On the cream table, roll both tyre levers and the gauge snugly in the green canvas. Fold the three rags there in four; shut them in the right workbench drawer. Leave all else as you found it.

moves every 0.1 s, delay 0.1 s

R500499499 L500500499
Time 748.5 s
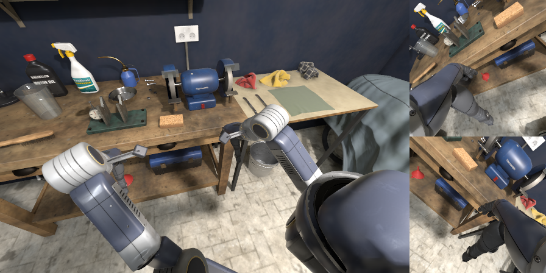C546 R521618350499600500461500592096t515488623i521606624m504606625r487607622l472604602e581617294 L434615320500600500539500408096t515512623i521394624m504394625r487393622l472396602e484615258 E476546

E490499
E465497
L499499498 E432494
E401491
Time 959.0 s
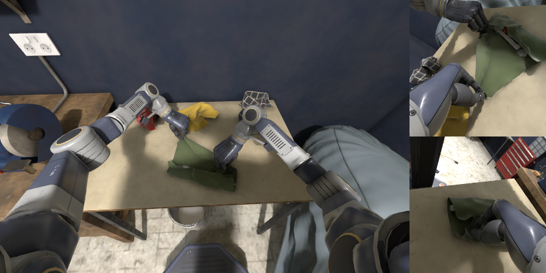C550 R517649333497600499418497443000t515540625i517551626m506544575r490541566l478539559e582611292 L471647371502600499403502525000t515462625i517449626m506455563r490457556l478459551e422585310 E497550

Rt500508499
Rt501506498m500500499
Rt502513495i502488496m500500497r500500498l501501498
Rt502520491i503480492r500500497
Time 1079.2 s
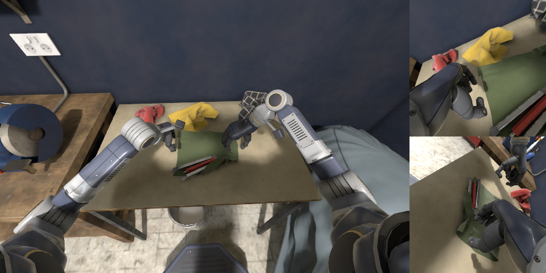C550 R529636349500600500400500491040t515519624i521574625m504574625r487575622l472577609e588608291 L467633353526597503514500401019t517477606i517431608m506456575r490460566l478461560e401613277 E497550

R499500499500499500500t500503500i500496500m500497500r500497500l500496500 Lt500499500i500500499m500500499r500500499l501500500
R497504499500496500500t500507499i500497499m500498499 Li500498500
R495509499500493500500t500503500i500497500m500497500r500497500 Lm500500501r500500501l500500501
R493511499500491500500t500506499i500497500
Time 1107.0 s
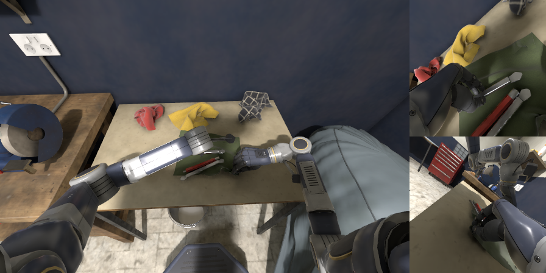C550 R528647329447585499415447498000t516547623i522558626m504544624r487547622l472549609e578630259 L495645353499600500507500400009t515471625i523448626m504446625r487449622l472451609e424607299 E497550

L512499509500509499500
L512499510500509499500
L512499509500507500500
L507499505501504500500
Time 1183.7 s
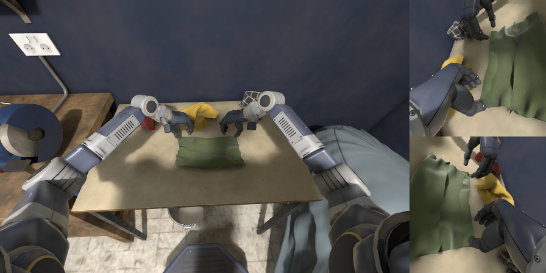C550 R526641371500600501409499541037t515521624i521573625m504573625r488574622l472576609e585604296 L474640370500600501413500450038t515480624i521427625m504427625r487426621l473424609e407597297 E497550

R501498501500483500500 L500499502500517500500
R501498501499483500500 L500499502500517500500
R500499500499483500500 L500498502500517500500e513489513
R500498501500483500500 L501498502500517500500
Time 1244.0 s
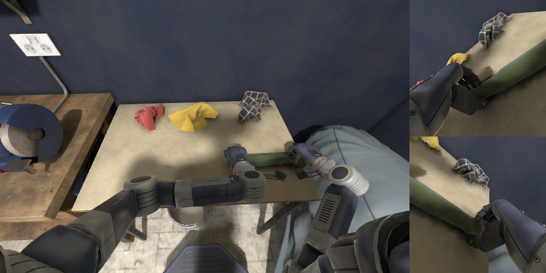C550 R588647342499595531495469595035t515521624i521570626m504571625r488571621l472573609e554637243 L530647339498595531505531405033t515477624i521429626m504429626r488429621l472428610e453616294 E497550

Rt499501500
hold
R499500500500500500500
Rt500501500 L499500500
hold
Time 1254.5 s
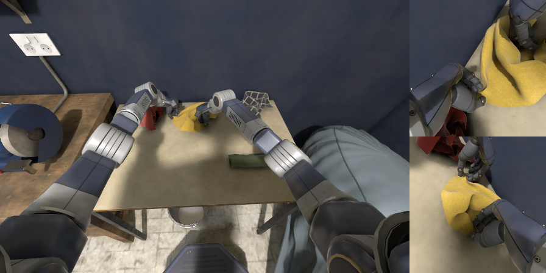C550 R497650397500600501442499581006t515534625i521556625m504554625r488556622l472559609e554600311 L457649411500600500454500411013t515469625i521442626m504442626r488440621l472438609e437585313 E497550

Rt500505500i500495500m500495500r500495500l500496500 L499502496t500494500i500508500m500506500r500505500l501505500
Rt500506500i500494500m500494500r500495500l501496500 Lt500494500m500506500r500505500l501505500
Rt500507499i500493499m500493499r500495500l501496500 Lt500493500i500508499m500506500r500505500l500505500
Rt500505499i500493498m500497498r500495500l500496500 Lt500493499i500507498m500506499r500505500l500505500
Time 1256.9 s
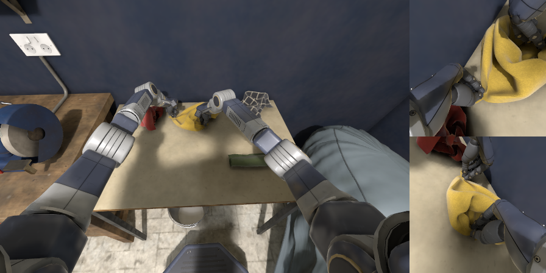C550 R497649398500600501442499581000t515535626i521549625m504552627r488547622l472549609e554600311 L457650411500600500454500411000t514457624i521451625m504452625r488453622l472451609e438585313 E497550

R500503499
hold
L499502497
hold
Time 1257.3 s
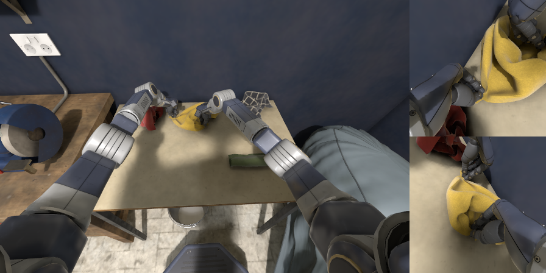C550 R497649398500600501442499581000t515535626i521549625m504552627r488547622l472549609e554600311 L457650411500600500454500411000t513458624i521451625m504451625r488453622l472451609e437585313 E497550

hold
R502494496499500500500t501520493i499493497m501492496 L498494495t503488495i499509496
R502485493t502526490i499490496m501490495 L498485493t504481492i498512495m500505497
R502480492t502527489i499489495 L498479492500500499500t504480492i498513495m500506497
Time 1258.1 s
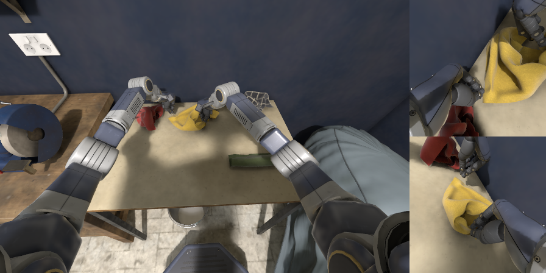C550 R498636393498600504445496583000t516538625i522549625m504550626r488547622l472549609e560602309 L455637405501600504458504409000t512456623i521452625m503451626r488453622l472451609e422595305 E497550

R504471489508508504500 L496470480508494497500t503498500i500499500r500496500l500496500
R504470489508509504500 L497470479509494497500t503497499i500500499
R503471488508508504500e510505494 L497470480509493497500t503494498i500501499e483513482
R504471488508508504500e509504494 L496470481508493497500t502497499i500499500m500500499
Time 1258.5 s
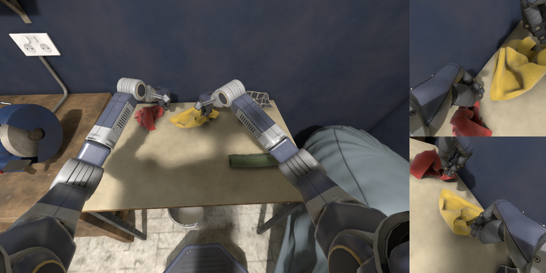C550 R499624389493598517456482588000t516538625i522550626m504550626r488547622l473549609e566605305 L453624398505598518468519407000t513458624i521452625m504450625r488449622l472448609e413604296 E497550

R504471489508508504500e506505495 L496471481508494497500t502499500m499500500
R503471489508508504500e503505496 L497471480508494497500t502499499i501498500
R503471489508508504500e502504496 L496471480508494497500
R501473487508508504500 L494472480509493497500m501501499
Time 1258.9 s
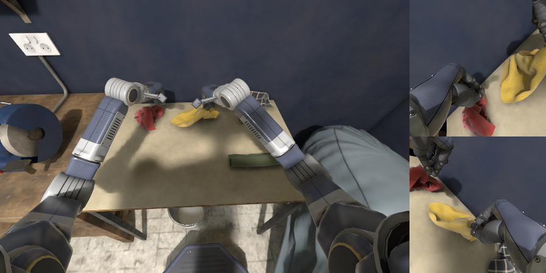C550 R501609384489594532470466589000t516539625i522550626m504549626r488547622l472549609e568608302 L451609389507594533480534408000t513459624i522452625m503450625r488449622l472447609e409609290 E497550

R499475485509507503500 L491475478509493498500t502497499
R497477484509506502500 L490477477508494499500t502496499
R496478483509507501500 L490478477508494500500
R495478484509507501500 L490478477509493500500
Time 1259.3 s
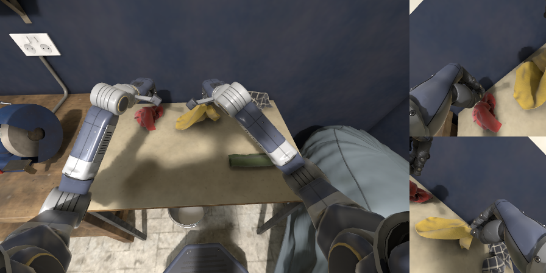C550 R500600379490589544480455587000t516539625i522550626m504549626r488547622l473549609e567610301 L447600381505589544489545411000t513459624i522452625m504450625r488449622l472447609e408614283 E497550

R496478484509507501500 L490478477509493500500t501497499
R496478484509507502500 L490478477509493500500
R496478484509507502500e494498504 L490478477509493499500
R496478484509506502500 L490478477509494499500
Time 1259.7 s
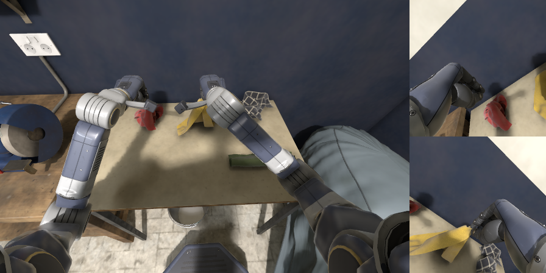C550 R498590373493582557490443582000t516539625i522550626m504550626r488547622l473549609e563610302 L442590372501582557499557418000t513459623i522452625m504450625r488449622l472447609e409619276 E497550

R497478484509506501500 L490478477509494500500
R498484488506505501500 L493485484506495500500
L497494493
hold
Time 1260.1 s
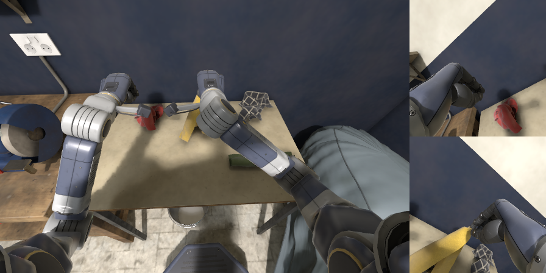C550 R497584369496577564496436577000t516539625i522550626m504550626r488547622l473549609e561610304 L439584366497577564504564423000t513459623i522452625m504450625r488449622l472447609e410621273 E497550

Lt501498499i501497500
hold
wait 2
L501499499
Lm500501500
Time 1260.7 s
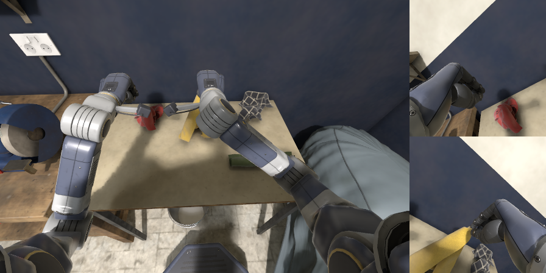C550 R497584369496577564496436577000t516539625i522550626m504550626r488547622l473549609e561610303 L439584366497577564504564423000t513459623i522452625m504450625r488449622l472447609e410621273 E497550

L501499500
L501500501
hold
hold
L501499499
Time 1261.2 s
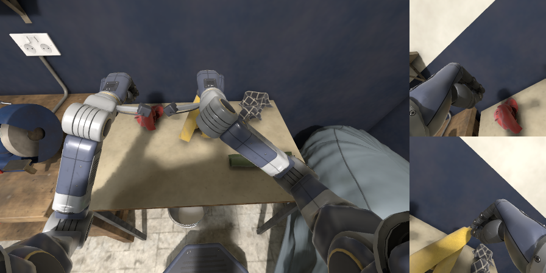C550 R497584369496577564496436577000t516539625i522550626m504550626r488547622l473549609e561610303 L439584366497577564504564423000t513459623i522452625m504450625r488449622l472447609e410621274 E497550

hold
R500497498499498502500 L501502497500501498500t501500500i501494502m500498501r500497501l500497501
R500492496496495506500 L503509493498504493500t500515502i502480504m500487502r500490502l497487503
R501487494494492509500 L504514490497506489500t500532502i503465503m500469502r499472501l498471502
R501485493494490510500 L505516489497507488500t500536500i502465500m500468499r500469500l501467498e503510480
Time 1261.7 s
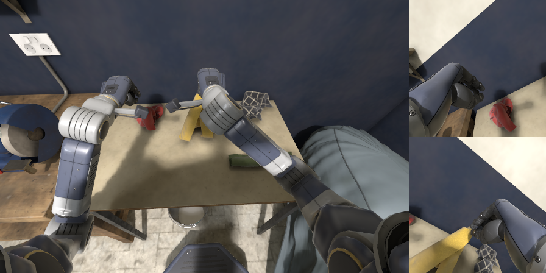C550 R496580367483580558495441580000t516539625i522550626m504550626r488547622l473549609e561609303 L441589364510578561506561421035t513479626i524430629m504430628r487431624l469426613e411624269 E497550

R501486493494490510500 L505516489497507488500t501525499i499475499l502481498
R501487493494491510500 L505516490496507488500i497485497m500487498r501489499l502490497
R501487493494491510500 L505516490496507488500i497494497r500493499l501493498
R501487494494490510500 L504516490497507488500t501500500r500495499
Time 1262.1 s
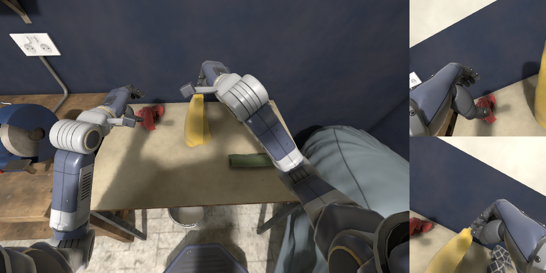C550 R495575364466581548492446584000t516539625i522550626m504549626r488547622l473549609e564609303 L443595360528578555508556417071t514497624i522410627m504412625r488414622l472413610e414629261 E497550

R501486494494490510500 L504516490497507487500i500500499
R501486493494491510500e506496501 L505517490496507488500
R501487493493491510500e506497501 L505516490496507488500t501499500i500501500
R500488494493491511500e504498500 L505516489497507488500i499501500
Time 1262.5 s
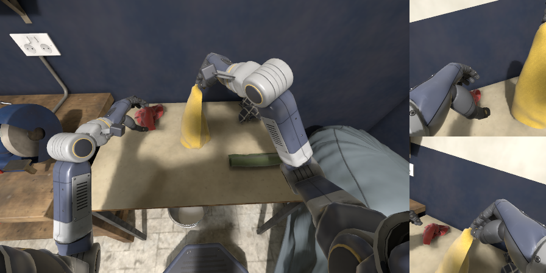C550 R495569361445577532487454588000t516539625i522550626m504549626r488547622l473549609e566607304 L446603355550573546509549413071t515496624i522410626m504411625r487410622l473409608e419632253 E497550

R500488494494490511500e502499500 L504517490497506488500
R500487494494490510500m501492496 L504517490496506488500
R500487494494491510500 L505517490496507488500
R500487494494491510500 L505517490497507488500
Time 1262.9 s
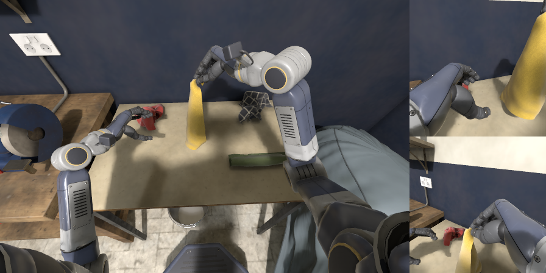C550 R494563358430570517481459589000t516539625i522550625m504549626r488547622l473549609e566607304 L449610350567564537509543410070t515496624i521411626m504411625r487410622l473409608e426635247 E497550

R500488494494490510500 L505517490497507488500
R500488494494490510500 L505517490496507488500
R499488493494491510500 L505518490496507488500
R499488493494491510500 L505518490497507488500
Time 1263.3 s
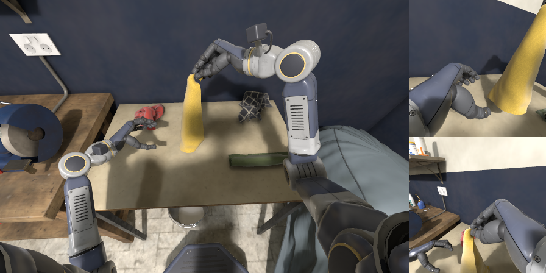C550 R493558355419559500474464590000t516539625i522550625m504549626r488547622l473549609e566607304 L451618346581552526506536407070t515496624i521411626m504411625r487410622l473409608e432636243 E497550

R499490495495492509500 L504514492498506490500
R500494497
hold
hold
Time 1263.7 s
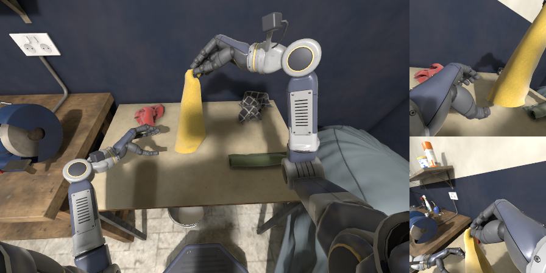C550 R493555354416554494471465589000t516539625i522550625m504549626r488547622l473549609e565607305 L452620345586547522505535406070t515496624i521411626m504411625r487410622l473409608e434637242 E497550

hold
hold
hold
hold
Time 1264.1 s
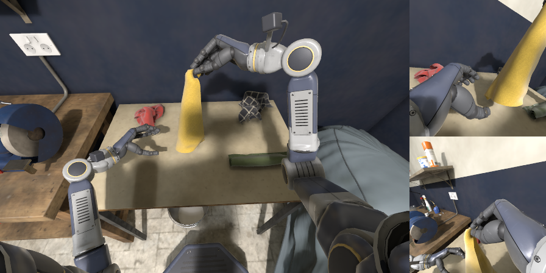C550 R493555354416554494471465589000t516539625i522550625m504549626r488547622l473549609e565607305 L452620345586547522505535406070t515496624i521411626m504411625r487410622l473409608e434637242 E497550

hold
hold
hold
hold
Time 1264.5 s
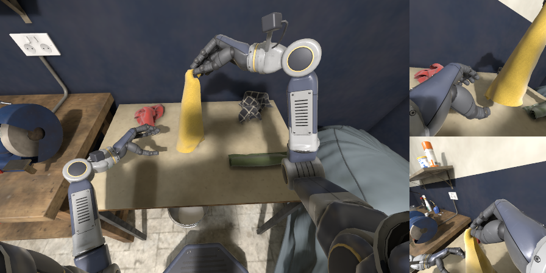C550 R493555354416554494471465589000t516539625i522550625m504549626r488547622l473549609e565607305 L452620345585547522505535406070t515496624i521411626m504411625r487410622l473409608e434637242 E497550

hold
hold
L500500498
hold
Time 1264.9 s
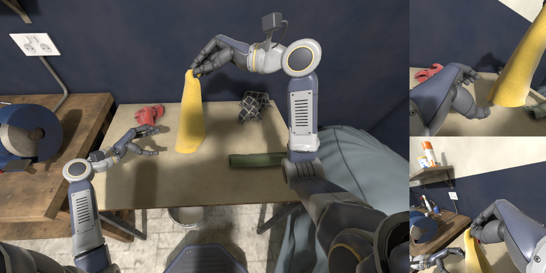C550 R493555354416554494471465589000t516539625i522550625m504549626r488547622l473549609e565607305 L452621344586547522505535406070t515496624i521411626m504411625r487410622l473409608e434637242 E497550

hold
hold
hold
hold
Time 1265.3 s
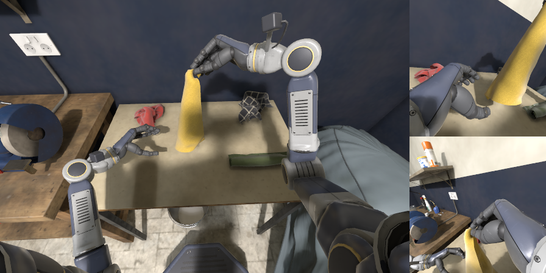C550 R493555354416554494471465589000t516539625i522550625m504549626r488547622l473549609e565607305 L452621344585547522505535406070t515496624i521411626m504411625r487410622l473409608e434637242 E497550

hold
hold
hold
hold
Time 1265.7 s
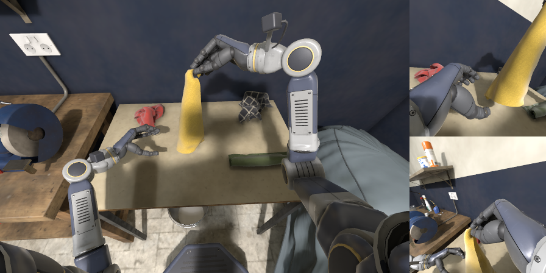C550 R493555354416554494471465589000t516539625i522550625m504549626r488547622l473549609e565607305 L452621344585547522505535406070t515496624i521411626m504411625r487410622l473409608e434637242 E497550

hold
hold
hold
hold
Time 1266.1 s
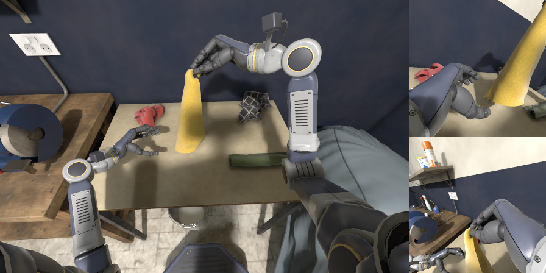C550 R493555354416554494471465589000t516539625i522550625m504549626r488547622l473549609e565607305 L452621344585547522505535406070t515496624i521411626m504411625r487410622l473409608e434637242 E497550

hold
hold
hold
hold
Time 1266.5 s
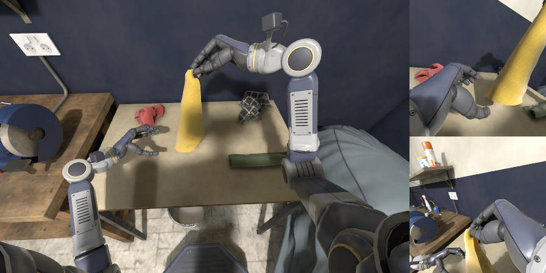C550 R493555354416554494471465589000t516539625i522550625m504549626r488547622l473549609e565607305 L452621344585547522505535406070t515496624i521411626m504411625r487410622l473409608e434637242 E497550

hold
hold
hold
hold
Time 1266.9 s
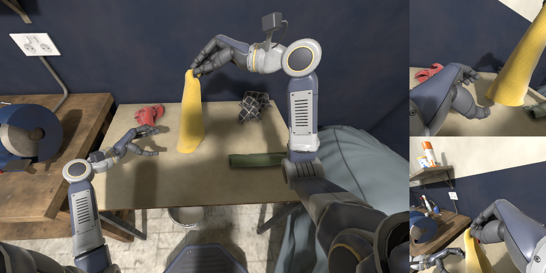C550 R493555354416554494471465589000t516539625i522550625m504549626r488547622l473549609e565607305 L452621344585547522505535406070t515496624i521411626m504411625r487410622l473409608e434637242 E497550

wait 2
R506511497499503497500 L488494492498498506500t500492500i500507500m500508500r500507500l500507501
R513522496498505493500 L476488485496496512500t500487500i500511500m500512500r500512500l500512501
R516525495498506492500 L472486482495495514500t500488500i500511500m500512500r500512500l500511500
R515524495498506492500 L473486482495496514500t500489500i500511500m500510500r500511500
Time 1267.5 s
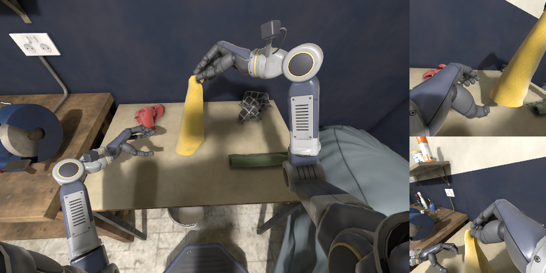C550 R497563353420560498474469592000t516539625i522550625m504549626r488547622l473549609e567610301 L444617340577560523505531405050t515485624i521420626m504421625r487421622l473421610e432636243 E497550

R514525495498506492500 L472486482495496515500t500497500i500502500m500501500r500505500l499503499
R512525496498506491500 L473487483495496514500t499500500i500503500m500502500r500503500e475494503
R500527496499506490500 L476488483496497513500t500501500i500502500r500502500l500503500
R486528496499505489500 L479489483496498512500t500492499i500507499m500504499
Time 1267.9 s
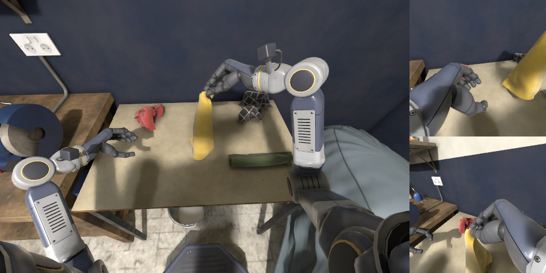C550 R501575352429570503479475595000t516539625i522550625m504549626r488547622l473549609e569614297 L431612332561576523505525403042t515482624i521426626m504425625r487426622l472424609e422634244 E497550

R479529495499505488500 L480490484496498511500t500497500i500502500m500502500r500501500
R478530496500505488500e493503499 L479490485496498511500t500494499i500504499m500502500
R479529496500506489500e493502500 L480490484497498511500t500501500i500498500
R480529496500506489500 L481490484497498511500i500499500
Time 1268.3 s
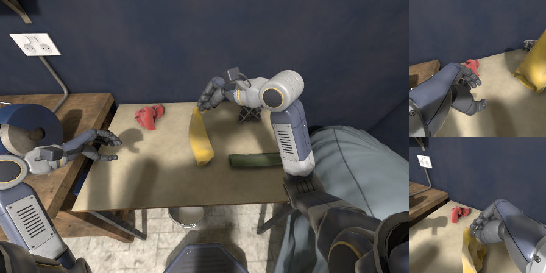C550 R493589351443582507483480596000t516539625i523550626m504549626r488547622l473549609e566616296 L422609326546586521505521402033t515476624i521430625m504428625r488427622l472425609e414631245 E497550

R480529495499505488500 L481490484496497511500
R479529496499505488500 L481491485496498511500
R478527496499505489500 L484493488497499509500m500499500
R477525496499504490500 L487495490497499507500
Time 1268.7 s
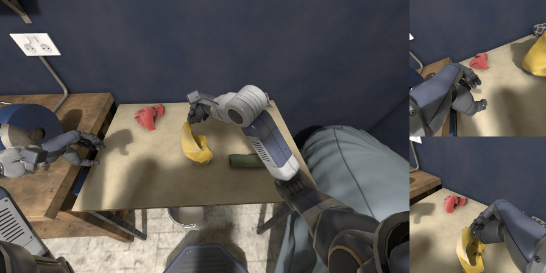C550 R484602350458590509487484598000t516539625i523550626m504549626r488547622l473549609e559616298 L413605320532593517505516401035t515478624i521428625m504428625r488427622l472425609e406627245 E497550

R477524497498503491500 L489497492497499507500
R477523497498503491500 L489497492498499507500
R477523496498503491500 L489496492498499507500e488492496
R477523496498503491500 L489496492497499507500e485489492
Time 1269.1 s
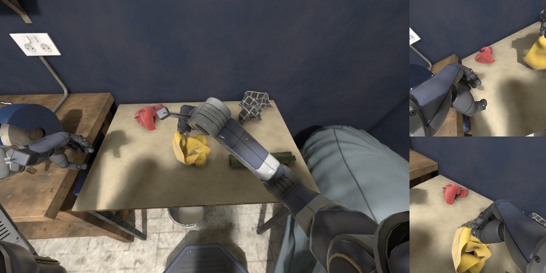C550 R475612349470595508490488599000t516539625i523550626m504549626r488547622l473549609e551614301 L408604317523596515505514401036t515478624i521428625m504427625r488427622l472425609e401624244 E497550

R477524496498504491500 L489497492497500506500e484488490
R477524497498504491500 L489497492497500506500e487490492
R477523497498503491500 L489497492497499507500e490492496
R477523497498503491500 L490497492498499507500e492494497
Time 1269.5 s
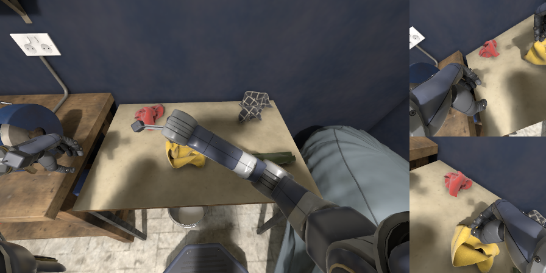C550 R465623348484599505494493600000t516539625i523550626m504549626r488547622l473549609e541611303 L402604314513599510505510401036t515478624i521428625m504427625r488427622l472425609e396620241 E497550

R476521497499502493500 L494498495499499505500
R476519497499501496500 L497499498499500503500
R476518497499500498500 L499499499500500503500
R475518497499500498500 L499499499500500503500
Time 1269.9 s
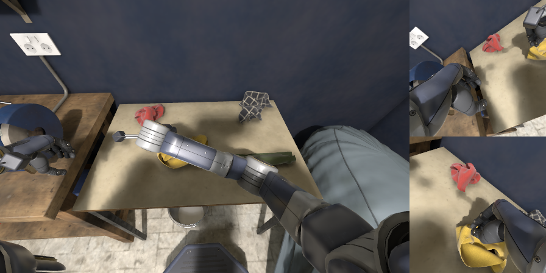C550 R454633347494600503496497600000t516540625i523550626m504550626r488547622l473549609e530608303 L399603312506599508505508400036t515478624i521428625m504427625r488427622l472425609e394619240 E497550

R475518497499500497500e477490499 L499499499500500503500
R475518497499500498500 L498499499500499503500
R475518497499500498500 L498499499500499503500
R477516497498500498500 L499499498500500503500
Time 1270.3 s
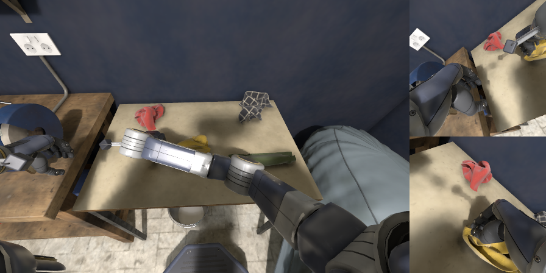C550 R442642346499600501496499600000t516540625i523550626m504550626r488547622l473549609e520604302 L397603312501600509506508401036t515478624i521428625m504427625r488427622l472425609e394618240 E497550

R486509498
R497503498 L501499499
R501500499501500500500
R502499499
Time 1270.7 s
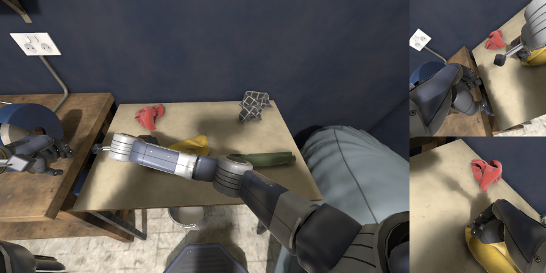C550 R438645346500600500496500600000t516540625i523550626m504550626r488547622l473549609e516602301 L397603312500600509505509401036t515478624i521428625m504427625r488427622l472425609e394618240 E497550

hold
hold
hold
hold
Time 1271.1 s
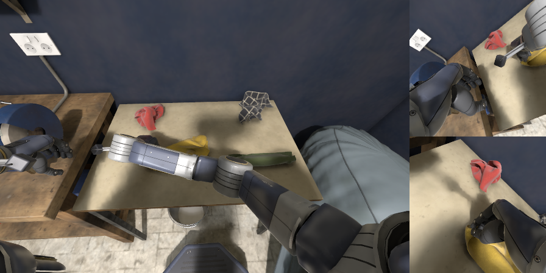C550 R438645346500600500496500600000t516540625i523550626m504550626r488547622l473549609e516602301 L397603312500600509505509401036t515478624i521428625m504427625r488427622l472425609e394618240 E497550

hold
hold
hold
L502499499
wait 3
Rt501520492i497490496m500494497r500502500l499502501
Rt500505497i498502500m500506499r500508500l498509501
Rt500488500i500516501m500515500r499520502l499519501
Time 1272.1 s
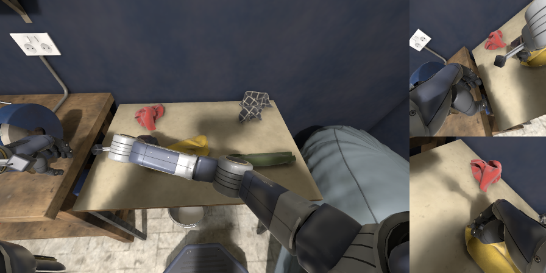C550 R438645346500600500496500600000t515540625i521551626m503550626r488548622l472550609e516602301 L397603312500600509505509401036t515478624i521428625m504427625r488427622l472425609e394618240 E497550

Rt500481500i500520500m501518500r500520500l500521500
Rt500480501i500519500m501514499
Rt500489500i499510499m500511499r501508499l501508499
Rt500497500i500503499m500506500r500505500l501504499
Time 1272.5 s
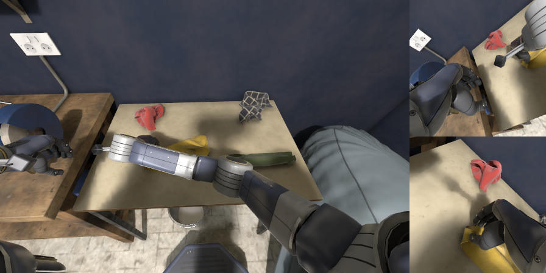C550 R438645346500600500496500600032t515522625i521571626m504568625r487568622l471572610e516602301 L397603312500600509505509401036t515478624i521428625m504427625r488427622l472425609e394618240 E497550

Rr500504500
hold
hold
hold
